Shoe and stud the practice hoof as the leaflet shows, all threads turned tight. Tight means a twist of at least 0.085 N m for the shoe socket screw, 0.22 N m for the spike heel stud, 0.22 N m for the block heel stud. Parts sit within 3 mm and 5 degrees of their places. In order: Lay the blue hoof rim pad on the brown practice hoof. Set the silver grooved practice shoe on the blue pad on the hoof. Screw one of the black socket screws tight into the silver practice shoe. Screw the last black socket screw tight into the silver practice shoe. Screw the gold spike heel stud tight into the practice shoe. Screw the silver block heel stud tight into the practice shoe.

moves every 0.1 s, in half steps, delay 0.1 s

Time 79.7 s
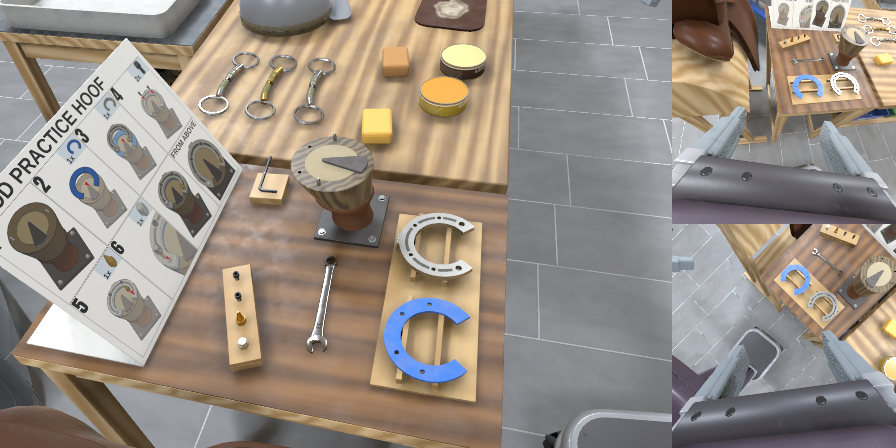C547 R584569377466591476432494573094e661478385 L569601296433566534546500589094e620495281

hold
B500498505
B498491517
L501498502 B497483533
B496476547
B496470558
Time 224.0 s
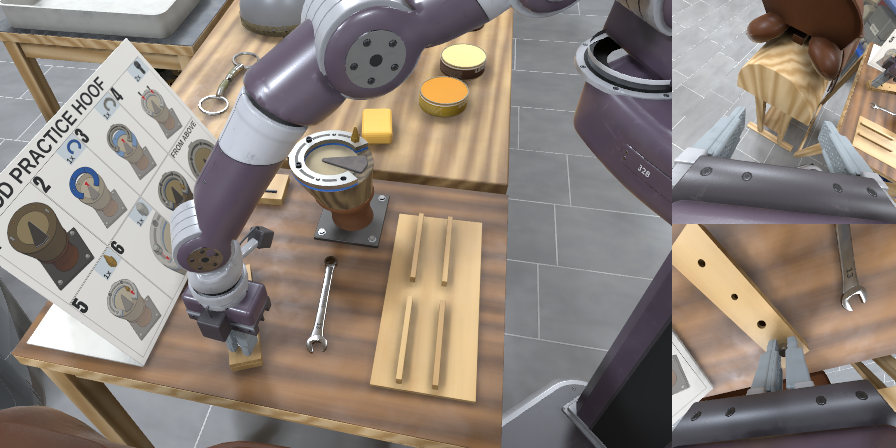C547 R458667348501600500595499470011e503559361 L561601258426566487483500599094e612495277

R519438527500464500500
R537436551500454500500
R547440566500452500500
R551446575501450498500
R552448578501450498500
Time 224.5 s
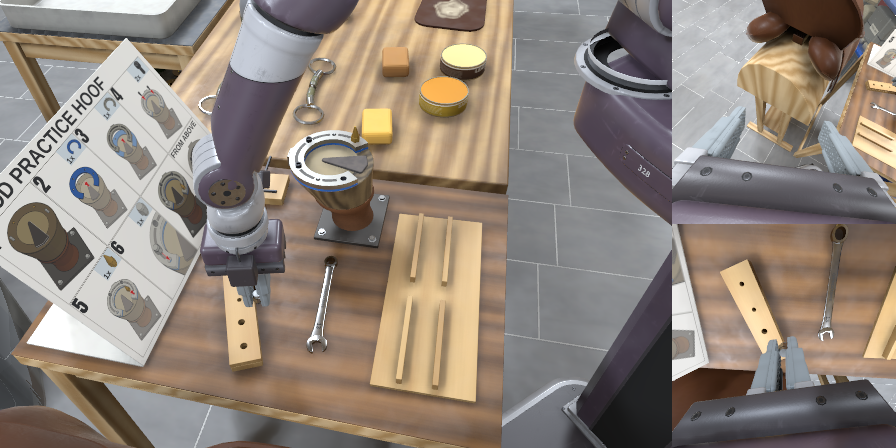C547 R466651359498600500600502508011e505539366 L561601258426566487483500599094e612495277

R555450577501450498500
R555450577501450498500
R553450576501450498500
R555452577502450499500
R556458579502450499500
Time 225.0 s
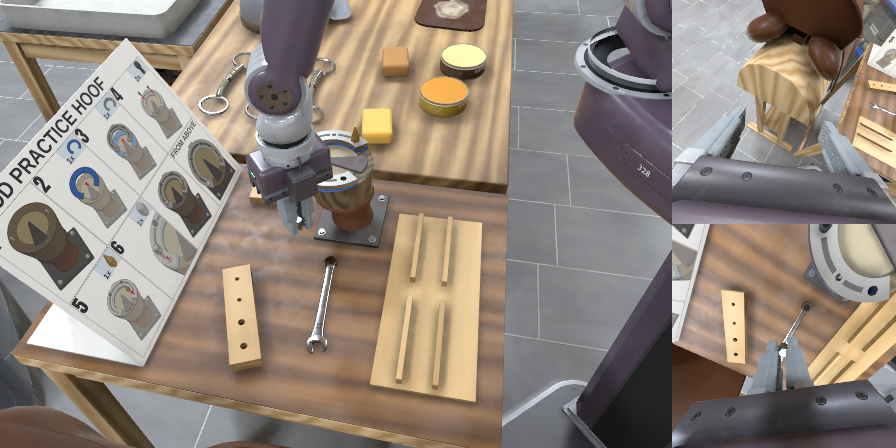C547 R480638380499600499585501553011e513521380 L561601258426566487483500599094e612495277

R555470581501450498500
R556482579501450498500
R545492565501460498500
R532500547502472499500
R518502524502484501500
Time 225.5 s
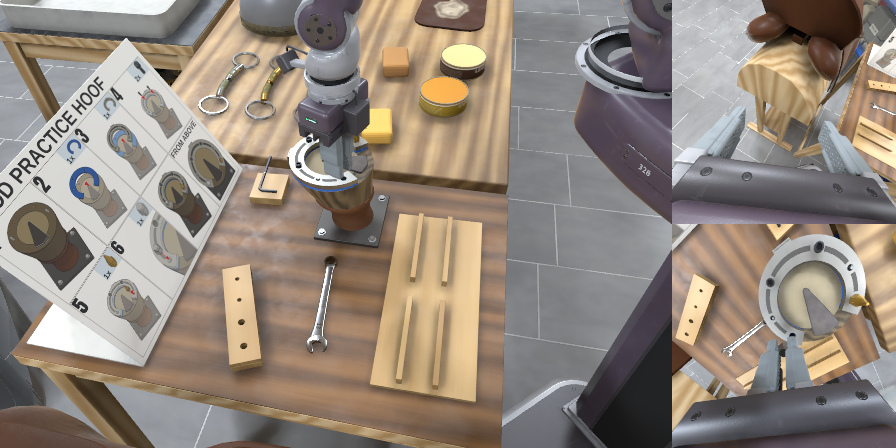C547 R493632400499600500556501583011e521512393 L561601258426566487483500599094e612495276

hold
hold
hold
hold
R500502500
R500508500
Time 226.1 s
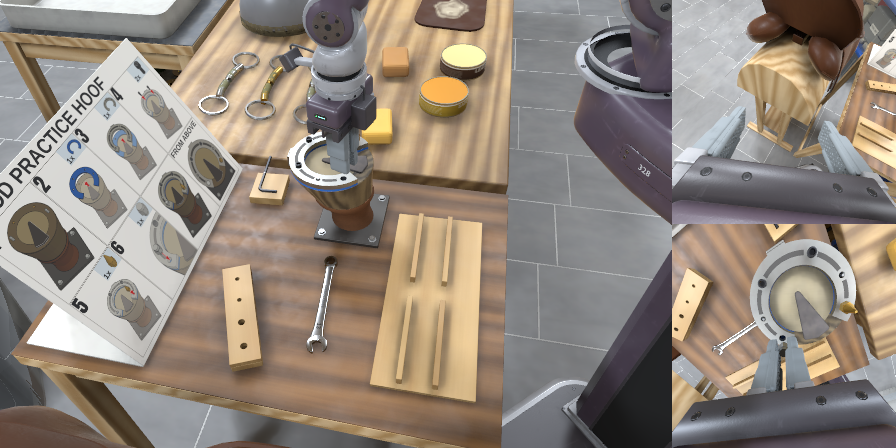C547 R495633402499600500552500586011e522512395 L561601258426566487483500599094e612495277

R500510500
R499510498
R501508498
R500508500
R500510500
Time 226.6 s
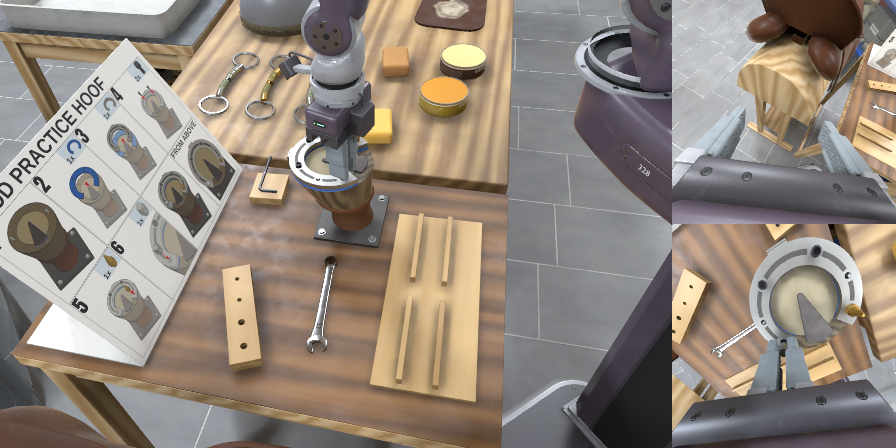C547 R494636402499600500552500586011e520514395 L561601258426566487483500599094e612495277

R502510499
R502504499
hold
hold
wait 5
R502498499500518500500
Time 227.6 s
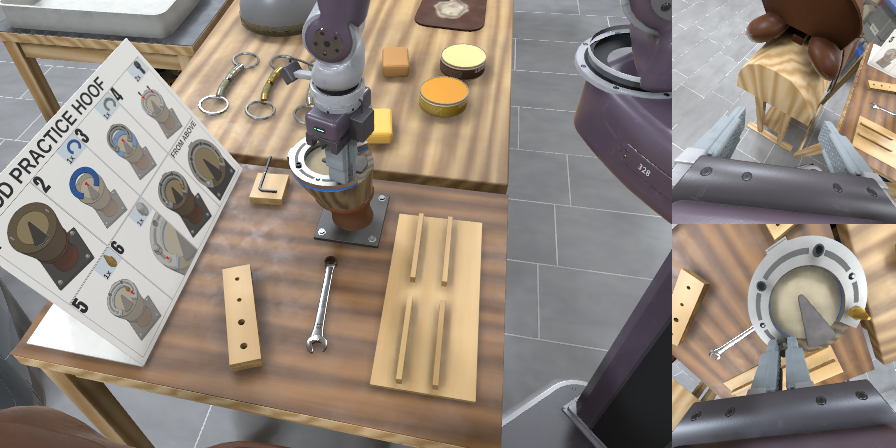C547 R494638402499600501552500585011e519516395 L561601258426566487483500599094e612495277

R502498499500542500500
R502498499500570500500
R501498498500596500500
R501498498500606500500
R501498498500608500500
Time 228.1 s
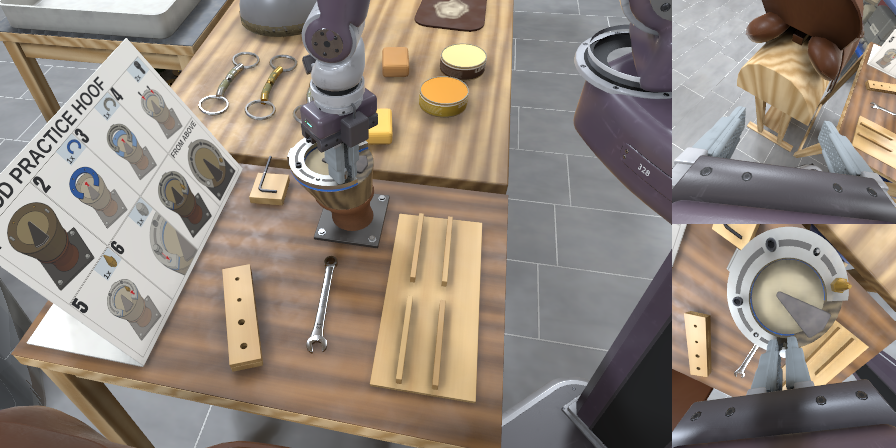C547 R494638402499600501587500549011e519516395 L561601258426566487483500599094e612495277

R501498498500610500500
R501498498500608500500
R501498498500608500500
R501498498502610501500
R501498498502610501500
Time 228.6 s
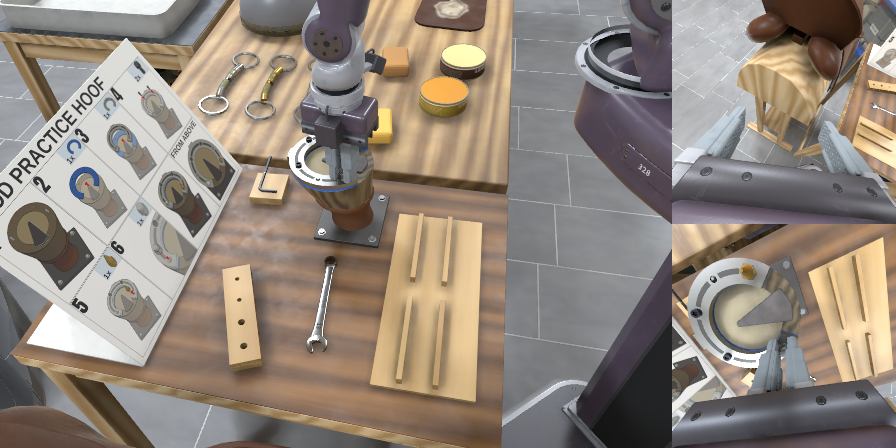C547 R494638402500600500586500450011e519516395 L561601258426566487483500599094e612495277

R498498499499608502500
R498498499499608502500
R498498499501608502500
R498498499501610502500
R498498499501610502500
